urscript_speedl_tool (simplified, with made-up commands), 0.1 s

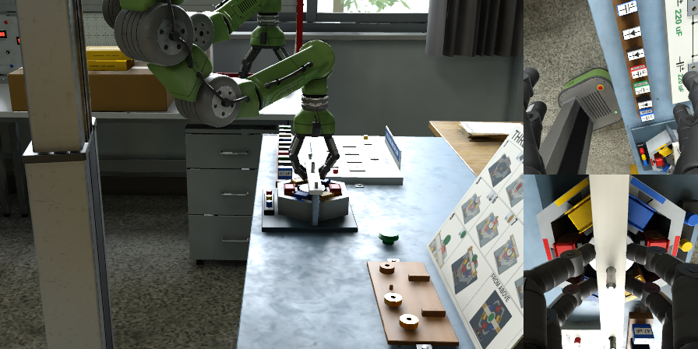R 118 472 1378, 0 100 0, -100 0 1, 24, tips 19 -20 146, 18 20 146, -18 20 146, -18 -20 146. L 17 333 1773, 0 100 0, 95 0 -32, 126, tips 18 74 147, 18 -74 147, -18 -74 147, -18 74 147. Base. Camera 574, 0 33 94, 100 0 0

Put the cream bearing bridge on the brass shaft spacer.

right: speedl(in_tool([-0.001, -0.001, -0.024, 0.00, 0.00, 0.00]), a=5)
right: rq_move(204)
right: set_thumb([0.000, 0.000, 0.000])
right: set_index([0.000, 0.009, 0.003])
right: set_middle([0.000, 0.000, 0.000])
right: set_ring([0.000, -0.009, 0.003])
left: speedl(in_tool([0.000, 0.000, 0.000, 0.00, 0.00, 0.00]), a=5)
left: rq_move(0)
left: set_thumb([0.000, 0.000, 0.000])
left: set_index([0.000, 0.000, 0.000])
left: set_middle([0.000, 0.000, 0.000])
left: set_ring([0.000, 0.000, 0.000])
set_base([0.000, 0.000, 0.00])
